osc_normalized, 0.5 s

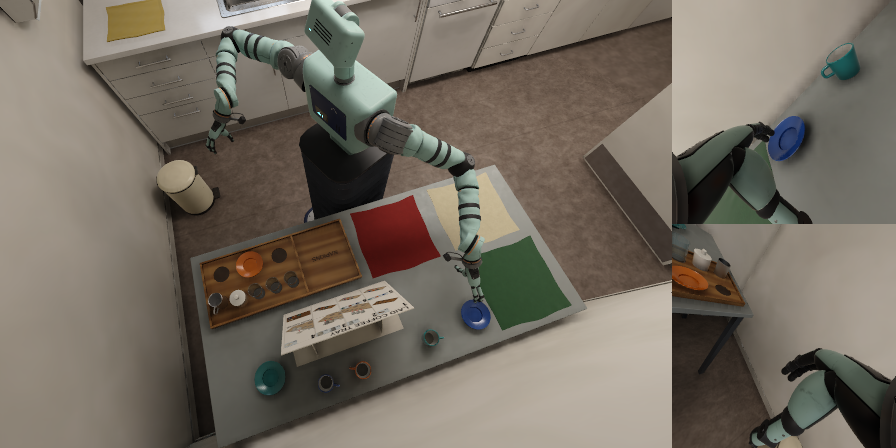R 398 -294 1061, 0 1 -100, 100 0 0, 72, tips 13 -3 105, 18 81 105, 3 82 106. L 41 734 905, 2 4 -100, -33 -94 -4, 81, tips 13 30 89, 18 -109 90, 3 -110 91. Base. Camera 558 610 2066, -25 -31 -92, -75 66 -2

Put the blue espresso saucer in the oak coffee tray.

[-0.003, 0.004, 0.002, 0.000, 0.000, 0.000, -0.79, 0.000, 0.000, 0.000, 0.000, 0.000, 0.000, 0.000, 0.000, 0.000, 0.145, 0.377, -0.047, 0.000, 0.000, 0.000, -1.00, 0.000, 0.000, 0.000, 0.000, 0.000, 0.000, 0.000, 0.000, 0.000, 0.000, 0.000, 0.000]
